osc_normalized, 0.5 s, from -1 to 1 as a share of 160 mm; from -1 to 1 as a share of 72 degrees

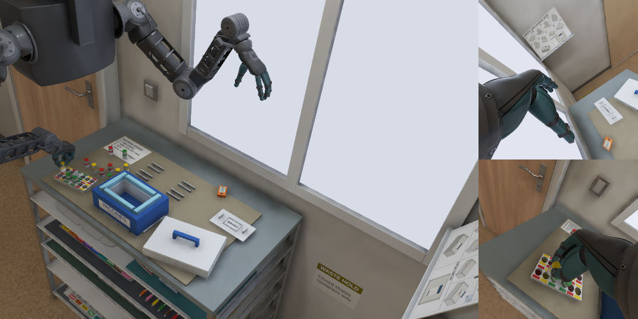R -17 -77 107, -14 -4 -99, -23 97 -1, 11, tips 15 32 124, 24 59 126, 6 58 125, -10 43 56. L 546 342 526, 0 0 -100, -100 0 0, 96, tips 15 12 123, 21 -106 124, 4 -106 125, -13 -107 122. Base. Camera 1332 -798 1270, -45 66 -60, 77 63 11

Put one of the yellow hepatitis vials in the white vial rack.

[0.001, 0.000, -0.233, 0.000, 0.007, 0.000, 1.00, 0.000, 0.000, 0.000, 0.000, 0.000, 0.000, 0.000, 0.000, 0.000, 0.000, 0.000, 0.000, 0.000, 0.000, 0.000, 0.000, 0.000, 0.000, -1.00, 0.000, 0.000, 0.000, 0.000, 0.000, 0.000, 0.000, 0.000, 0.000, 0.000, 0.000, 0.000, 0.000, 0.000, 0.000]
